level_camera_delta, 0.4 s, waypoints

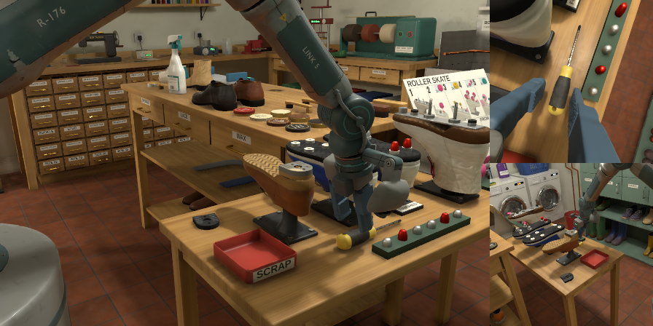R 227 392 804, 24 95 22, 59 3 -80, 44. Camera 447, -1 31 95, 100 3 0

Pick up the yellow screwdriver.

R499541503500500501500
